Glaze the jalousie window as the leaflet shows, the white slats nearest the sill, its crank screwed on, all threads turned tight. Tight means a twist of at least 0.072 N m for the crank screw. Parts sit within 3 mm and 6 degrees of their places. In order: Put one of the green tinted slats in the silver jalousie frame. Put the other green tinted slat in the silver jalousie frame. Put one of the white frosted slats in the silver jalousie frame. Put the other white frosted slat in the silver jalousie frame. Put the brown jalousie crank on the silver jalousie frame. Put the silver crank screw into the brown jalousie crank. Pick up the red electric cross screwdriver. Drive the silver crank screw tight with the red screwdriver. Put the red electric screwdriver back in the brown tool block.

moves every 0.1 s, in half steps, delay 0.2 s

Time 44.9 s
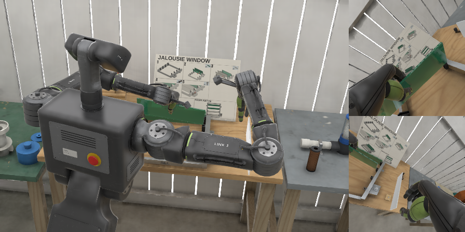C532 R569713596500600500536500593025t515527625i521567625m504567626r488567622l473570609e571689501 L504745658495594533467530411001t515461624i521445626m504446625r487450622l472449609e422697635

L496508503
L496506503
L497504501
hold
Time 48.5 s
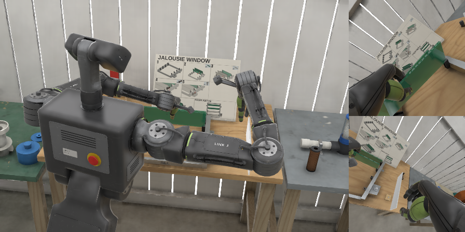C532 R569713596500600500536500593025t515527625i521567625m504567626r488567622l473570609e571689501 L505754663495594533473530408001t515461624i521445626m504446625r487451622l472449609e425704633

L497498501499502497500e494496503
L496500503499504497500t499482493e491498504
L496498503501504498500
L496500503501502498500
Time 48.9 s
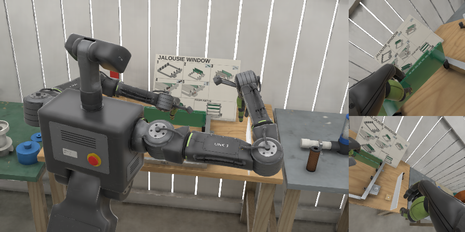C532 R569713596500600500536500593025t515527625i521567625m504567626r488567622l473570609e571689501 L505755663497595532473530409001t515461624i521445626m504446625r487451622l472449609e424704633

L495504502499500497500
L493506501
L494506499501500498500
L494506499501500498500
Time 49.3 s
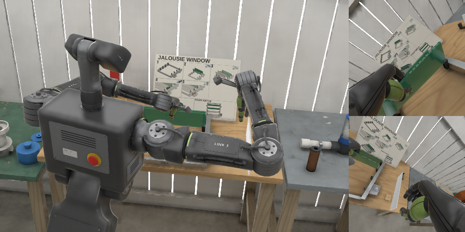C532 R569713596500600500536500593025t515527625i521567625m504567626r488567622l473570609e571689501 L505756664499595532472530409001t515461624i521445626m504446625r487451622l472449609e422704634

hold
hold
hold
L498510504
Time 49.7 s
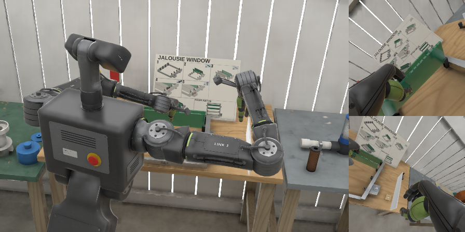C532 R569713596500600500536500593025t515527625i521567625m504567626r488567622l473570609e571689501 L504757664500595532472531409001t515461624i521445626m504446625r487451622l472449609e422705634

L498524508
L499532511
L499532511
L498530508
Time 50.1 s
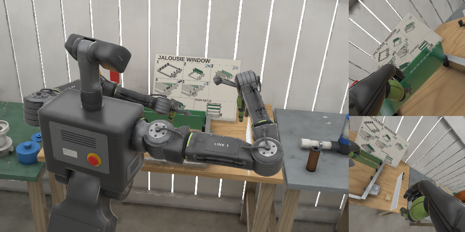C532 R569713596500600500536500593025t515527625i521567625m504567626r488567622l473570609e571689501 L505761666500595532472531409001t515461624i521445626m504446625r487451622l472449609e422707634

L498526508
L497522505e506506497
L498516504t500487495i500511495
L497508501t500496499i500504499m500501500r500501499
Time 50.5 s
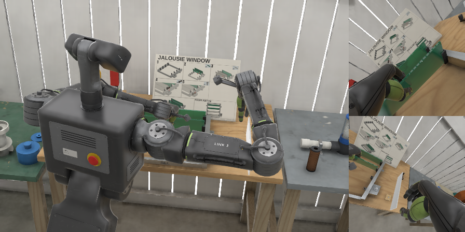C532 R569713596500600500536500593025t515527625i521567625m504567626r488567622l473570609e571689501 L505768668500595532472531409001t515461624i521445626m504446626r487451622l472449609e423711632

Lt500501500i500499500m500499500r500499500l500499500
Lt500503500i499497500m500496500r500496500l500496500
Lt500505500i499495500m500494500r500496500l500495500
Lt500506500i500494500m500493500r501492499l500491500
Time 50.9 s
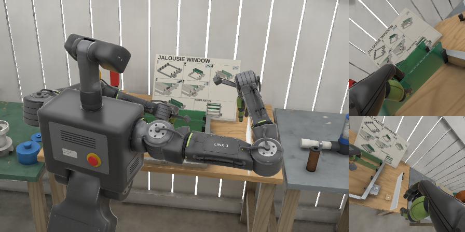C532 R569713596500600500536500593025t515527625i521567625m504567626r488567622l473570609e571689501 L505769669500595532472531409003t515463625i521444626m504446626r487450622l472449609e423711632

Lt500504500i500496500r500492500
Lr500492500l500494500
Li500500499r500495501l500495500
Ll500497500
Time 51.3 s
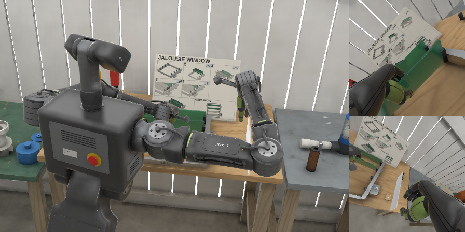C532 R569713596500600500536500593025t515527625i521567625m504567626r488567622l473570609e571689501 L505770669500595532472531409015t515468625i521438626m504439625r488442621l472440609e423711632

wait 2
Lt500499500
L496498498t500505500i500495501m500494500r500494500l500494500
L497486494
L497470489t500505500
L496450482
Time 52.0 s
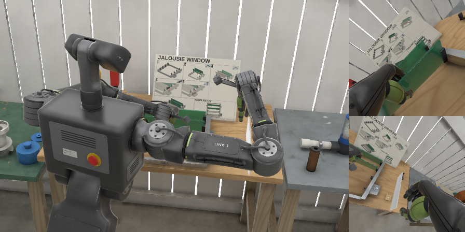C532 R569713596500600500536500593025t515527625i521567625m504567626r488567622l473570609e571689501 L505770669500595532472531409015t515468624i521438625m504438625r488438622l472436609e423711632

L491434479
L465426488496502500500e458454523
L435428504493506501500t500502500i500497500m500498500r500498500l500498500e427450531
L408446524490508502500e400460531
